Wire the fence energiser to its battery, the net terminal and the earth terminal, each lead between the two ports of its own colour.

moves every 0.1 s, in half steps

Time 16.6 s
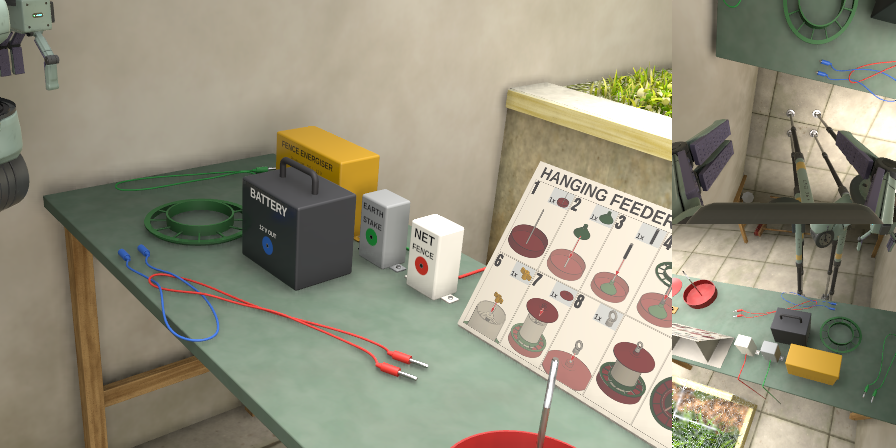C523 R371590597500600500577500436120e303570555

R500500500500500500460
R518502500500500500460
R545504499500500500460
R578506498500500500460e537484552
R602508497500502500460e555492580
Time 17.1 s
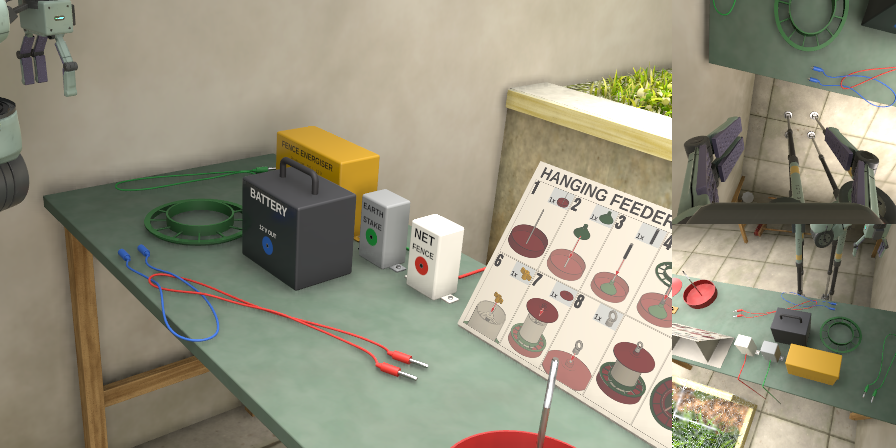C523 R383591597500600500577500436096e307568561

R620512497502504501460e572498597
R629516496502504501460e590498602
R629516496502504501460e600496595
R629516496503506503460e606486579
R632516496503506503460e612474560
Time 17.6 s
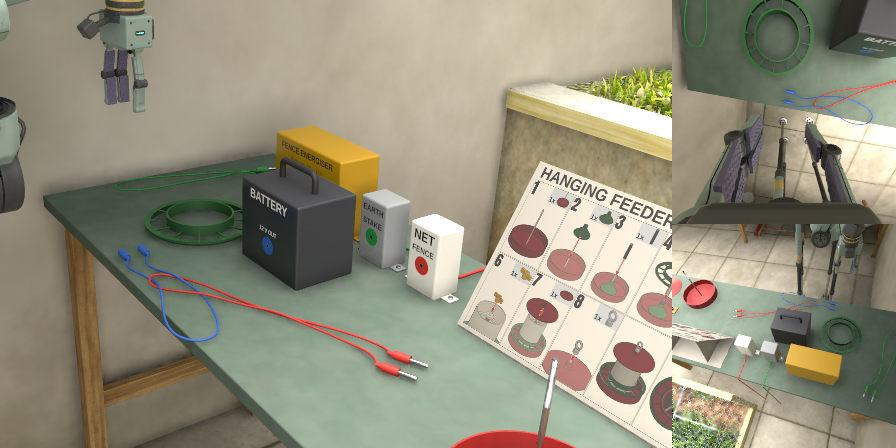C523 R417595596497600502573504432050e332566585

R629516496503506503460e613468543
R629518496504506501460e615472534
R629518496504506501464e621484534
R630518497504506501500e631510540
R630518497503508503500e635516532
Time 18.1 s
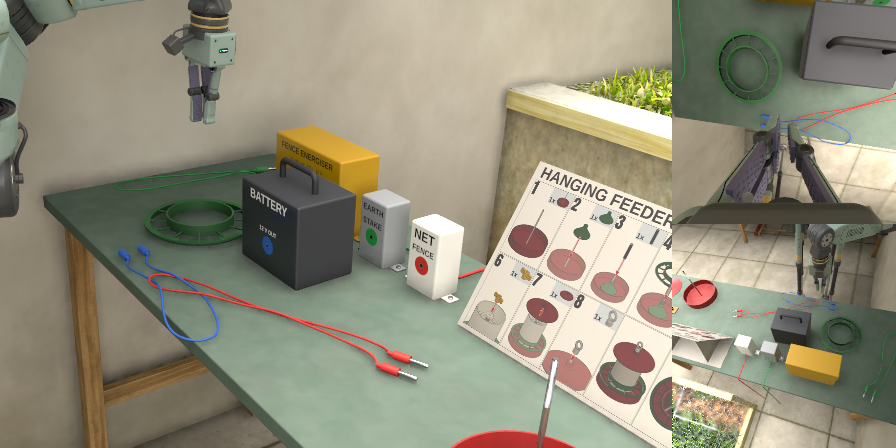C523 R448599595494600504570507429009e364561596

R630522497503508503500e632510514
R628522497504506501500e626504499
R628522497504506501500e626508491
R632524499504506501500e629514480
R632528499504506501500e628520472
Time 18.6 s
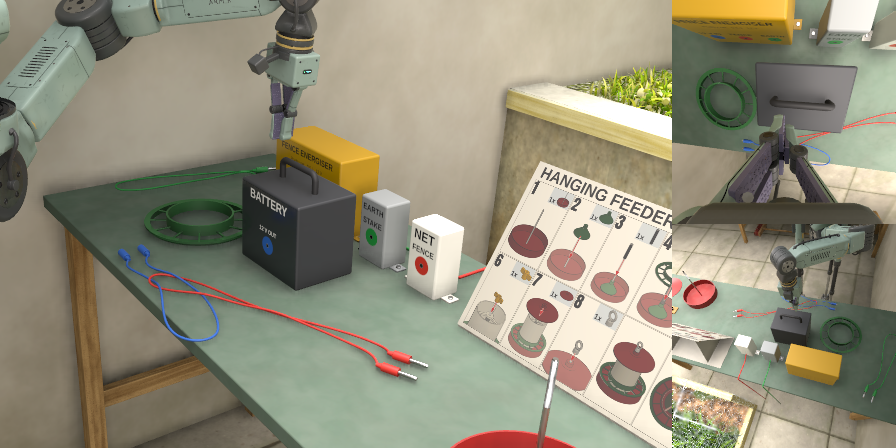C523 R486606594490599507565512425000e400564596

R626530499504506501500e625526464
R619532498503506500500e614528457
R608536499
R589540499504502498500
R570544501
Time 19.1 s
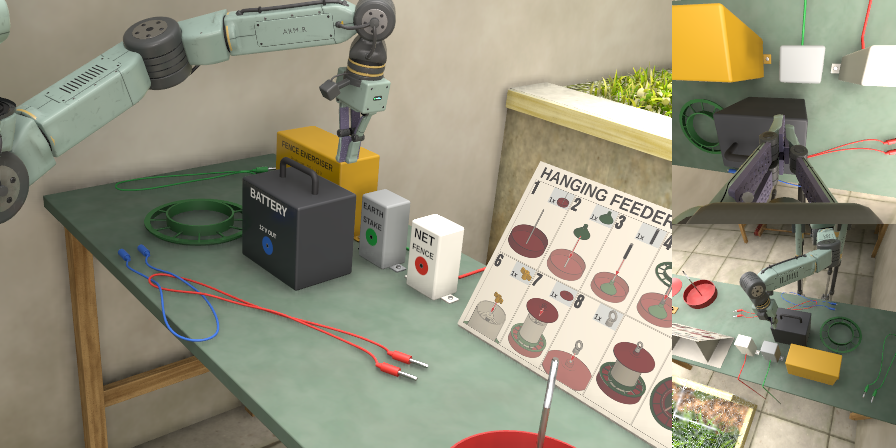C523 R514615592489599509562514423000e430572584

R550542503e543522474
R530538504e523512485
R513524503
R505512504
R502506504
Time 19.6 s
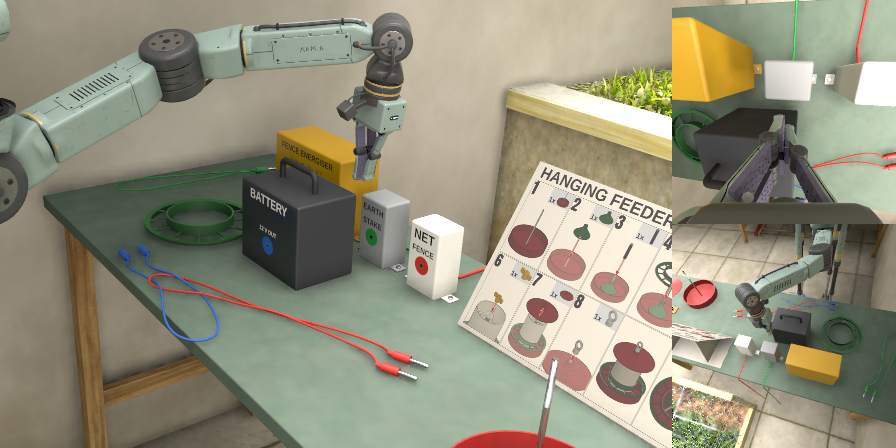C523 R520621593490599510562514423000e437576580

hold
hold
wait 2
R496510502
R493520502497502500500
R495534503
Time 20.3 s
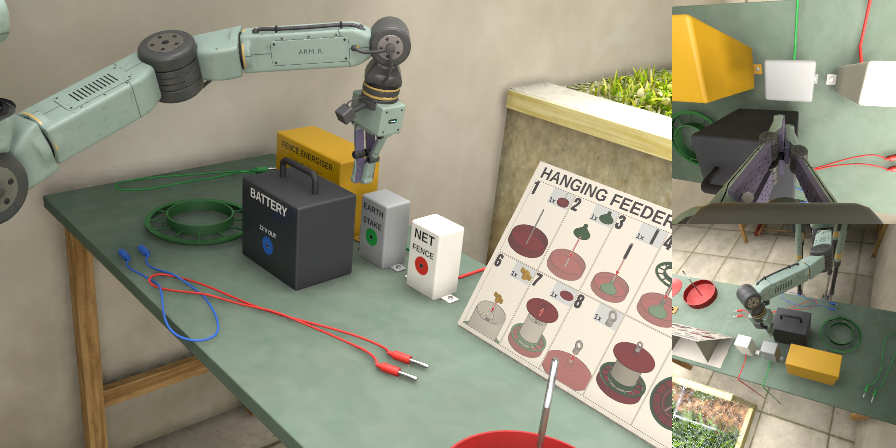C523 R519624593490599510562514423000e436577581

R499542502
R500548500
R498552499e495516512
R500552500
R500554500
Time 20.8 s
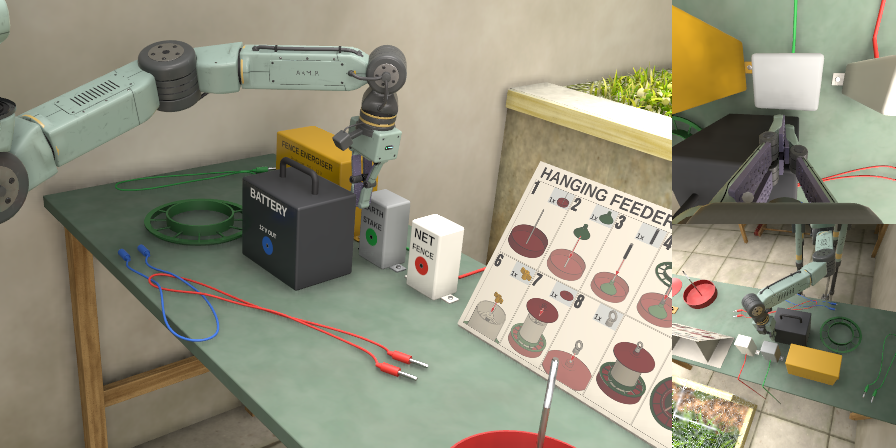C523 R519636593490599509561513422000e435582585

R500552500
R500548500
R500538500
R500532500
R498522499499500502500
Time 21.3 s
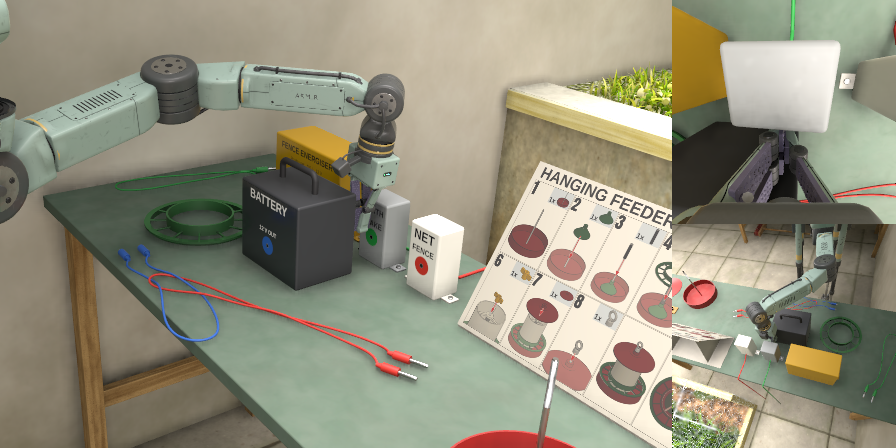C523 R519648593490599509561513422000e435588587

R495514496497498503500
R495506496495498506500
R497502497495500506500
R498502499496500505500
R498500499
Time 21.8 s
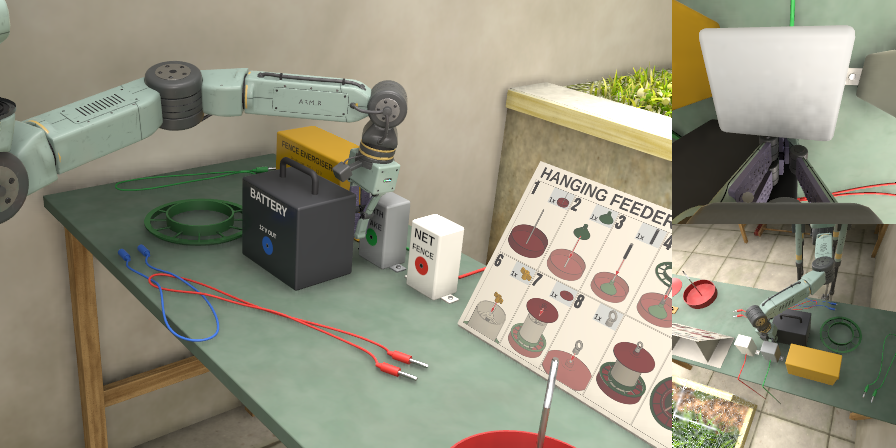C523 R518650593486599506561513422000e436590586

hold
hold
R498500496
R498500493502502501500e500490497
R496500489502504501500
R496500483500506500500
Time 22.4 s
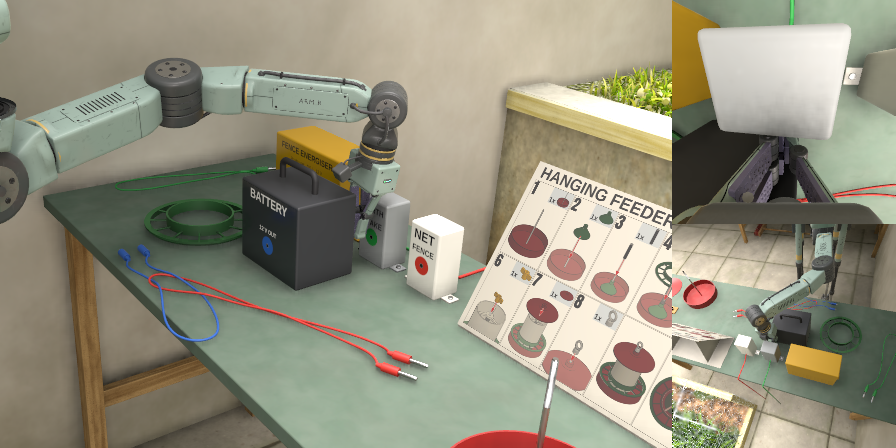C523 R518650593486599507561514422000e436588586

R494500479499506502500
R494500476497506503500
R492500472497508503500
R490502468495508503500
R490500468495506503500
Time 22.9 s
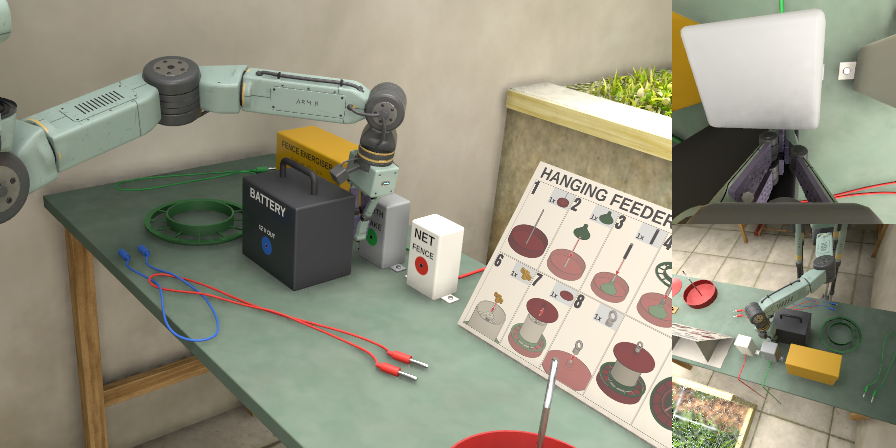C523 R518650591487599509555515418000e435588586

R487500468495506503500
R487500468496506505500
R486500470495506506500
R486500470495506506500
R486498470493506505500
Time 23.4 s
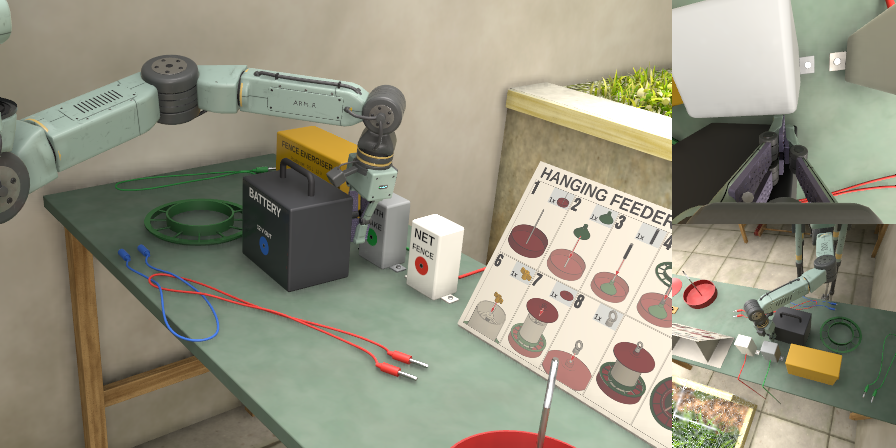C523 R518650587488599511551515415000e434587587

R485498472495506506500
R485498472495506506500
R485498472496506505500
R483500473496506505500
R483500473495506506500
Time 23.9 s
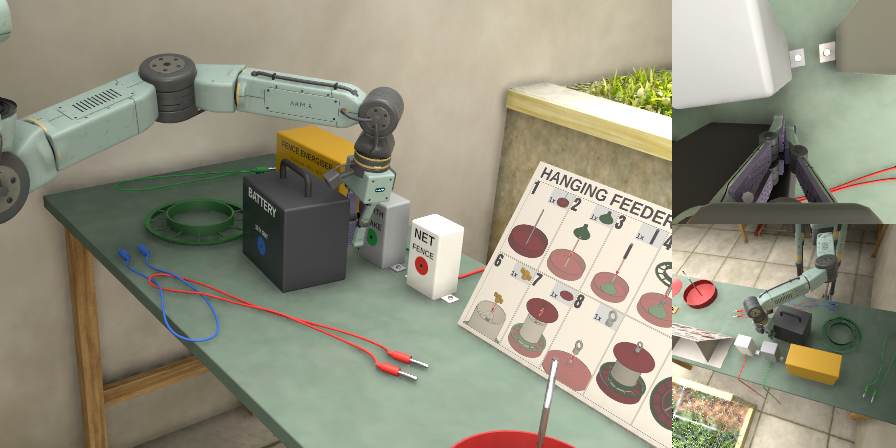C523 R517650584489599511546515412000e434587588

R482500475495506506500
R484498476495504506500
R484498481
hold
hold
hold
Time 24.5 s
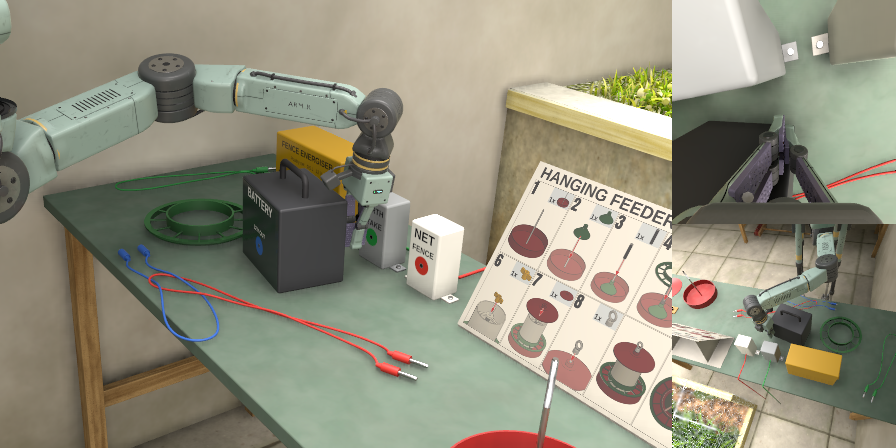C523 R516650582489599511544514411000e433587588

R486500486498502506500
R483500480498506506500
R481500473496510505500
R478500471496510505500e495494503
R476498467496510507500e494490500
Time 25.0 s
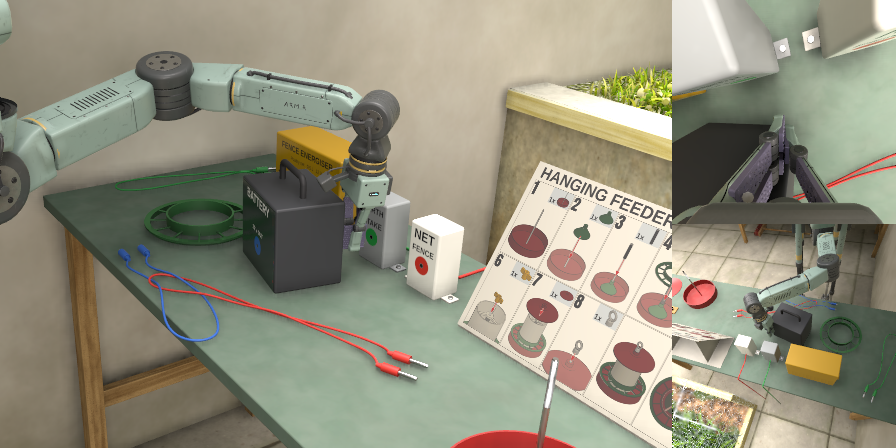C523 R515650579491599512538515409000e432586589

R473498464496512507500
R471498466496512507500
R472498468495510509500
R470498470495510509500
R472498471496510507500
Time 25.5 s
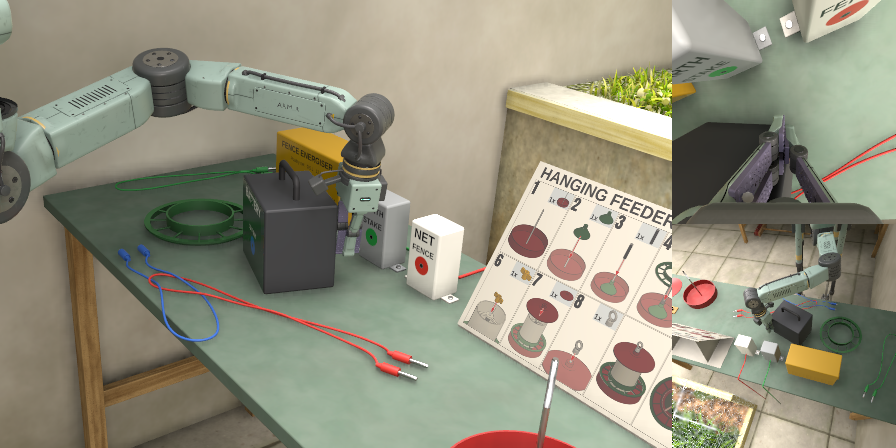C523 R513650574492599513528515405000e430585589

R472498477496508507500
R475498479496506507500
R477498484
hold
hold
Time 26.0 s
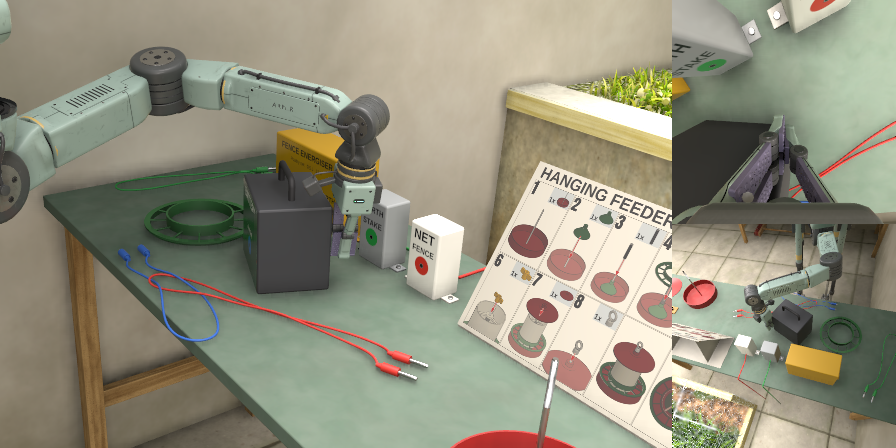C523 R511650571492599513524514404000e429585590

hold
R503494500500500506500
R520488501503500503530
R530476486503500500500
R527472462e530484470
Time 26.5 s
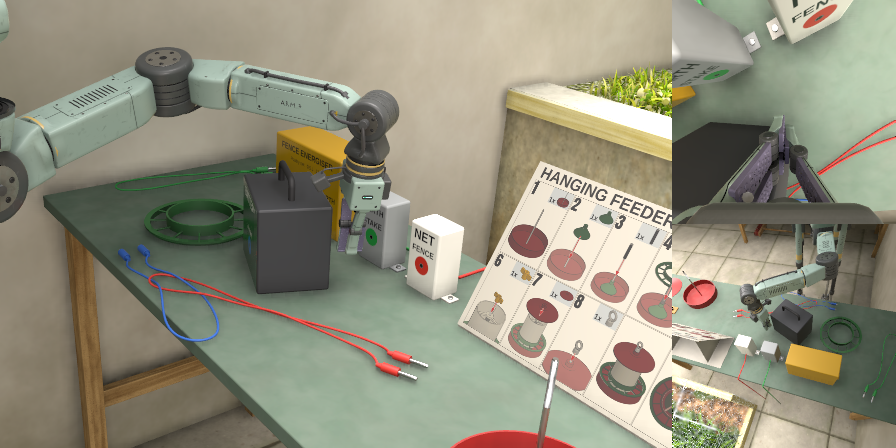C523 R515647569491599514524516404000e433584587

R514462436500494500500e526474469
R496454421500484497500e515470476
R453462419498468496500e483468501
R411480428498452493500e451466527
R383492446499438492500e427476546
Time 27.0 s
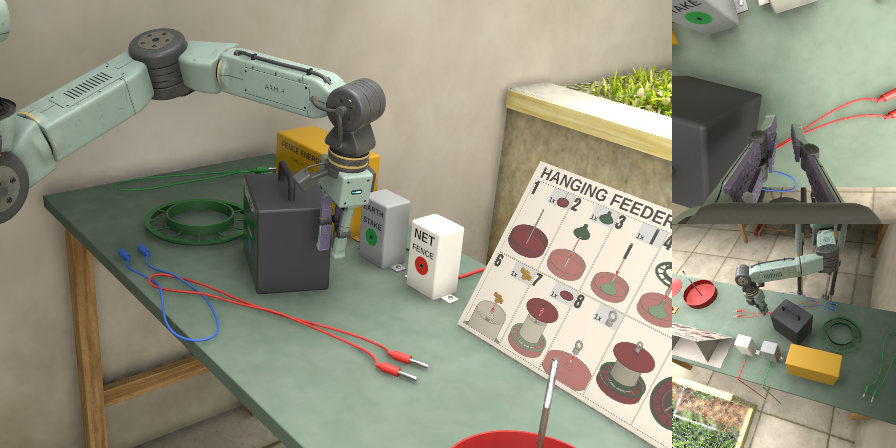C523 R504639550492599512549514414023e432576585

R374496460499432492500e421496554
R369500479499428492500e407498555
R371500501499428492500e400514557
R373502524501426493500
R376504545502426494500
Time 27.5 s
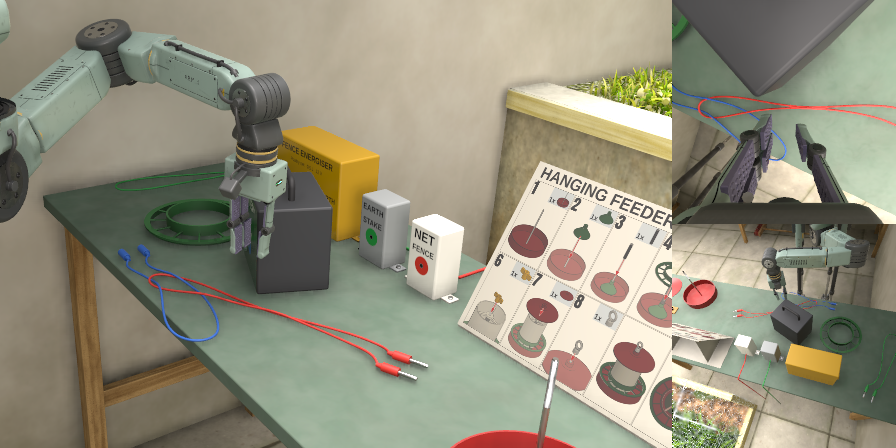C523 R471639549495600509592508462030e406576599

R385504563505428494500
R387506575505426494500
R396510583507426495500e361516513
R401514589508426496500e364528506
R405518595507428498500
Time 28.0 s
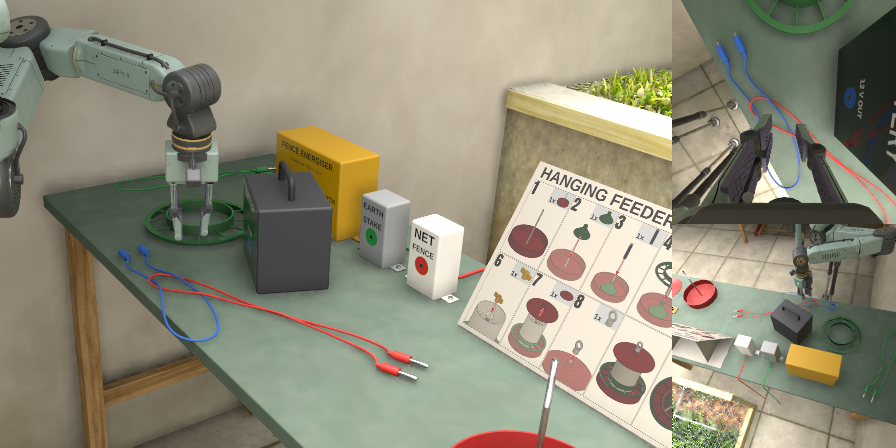C523 R443641569495599511596502527030e369578604

R409522596508436499500
R415530588507452501500
R427536577504470501500e404520474
R440540562503484500500e424522475
R453542544e446522481
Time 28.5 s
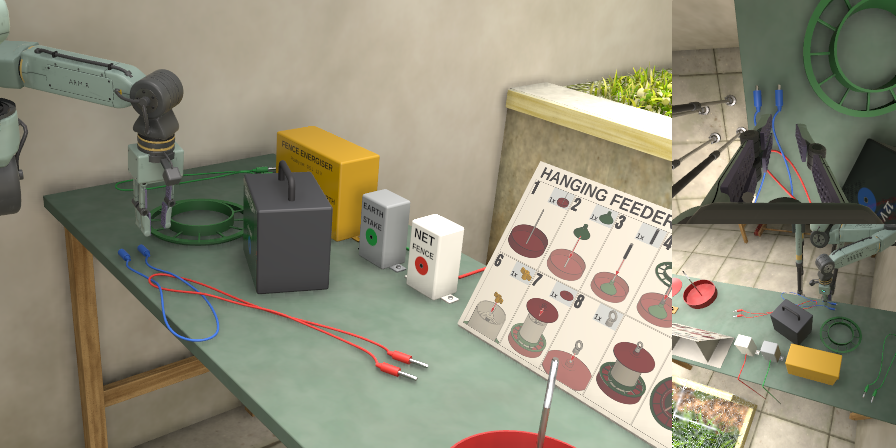C523 R424650589492599513582500557030e341583598

R468540525
R481532513
R492518506
R497508503
R499504502
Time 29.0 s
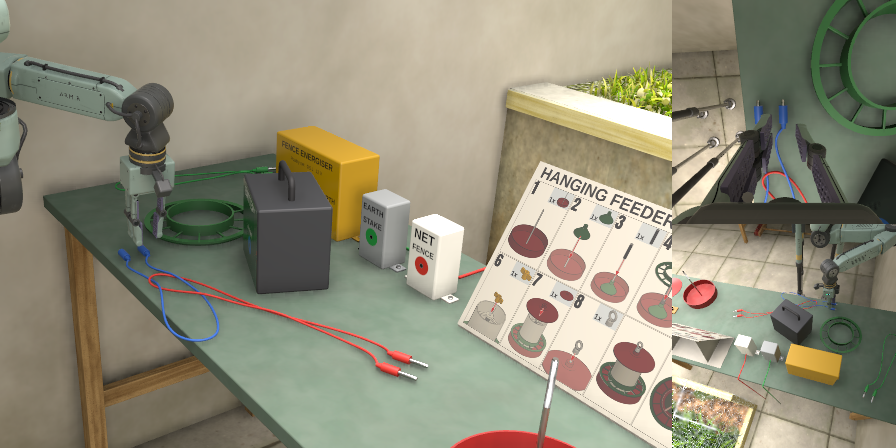C523 R420656592491599513583500556030e336587597

hold
hold
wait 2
R499512502500498500500
R496524502
R496532502500498500500
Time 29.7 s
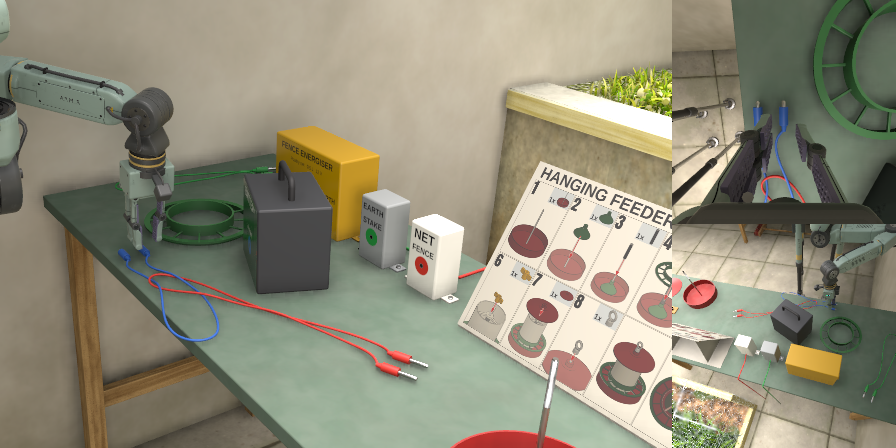C523 R419658593491599513582500557030e336588597

R496530502
R497524503499498502500
R499520502
R500514500
R500506500501500498470
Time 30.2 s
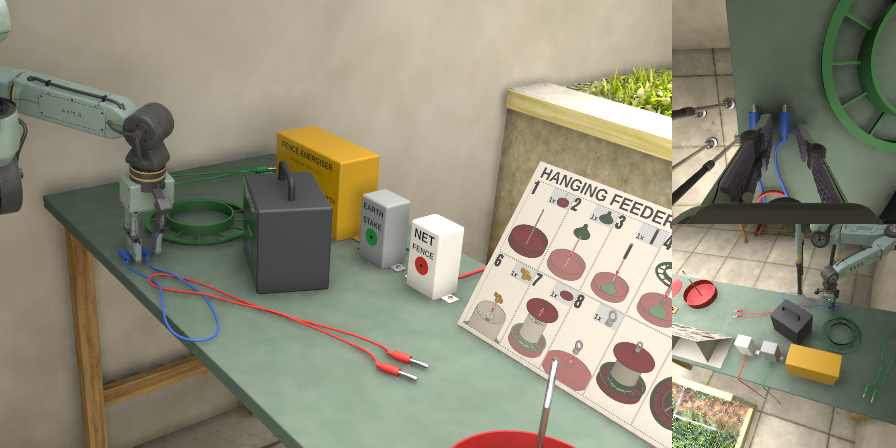C523 R419665593490599512581501558030e336592598

R500502500
hold
hold
hold
hold
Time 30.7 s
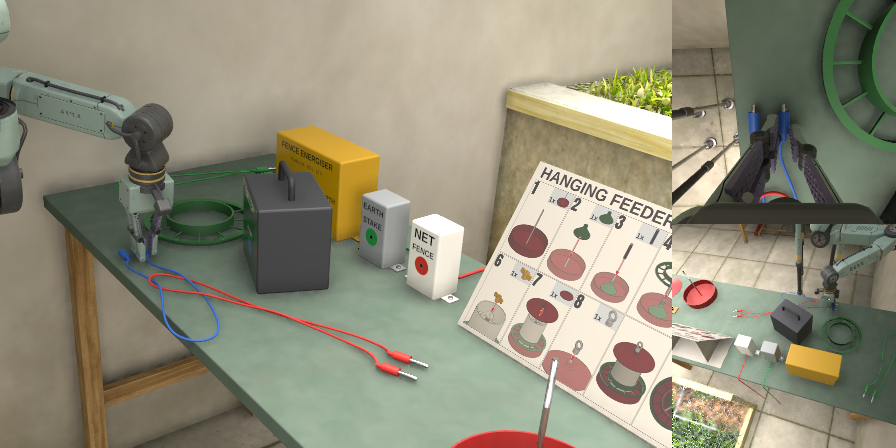C523 R419665593491599513581500558014e336592598

hold
hold
R500496500
R504478498
R509456495502504501500e508470499
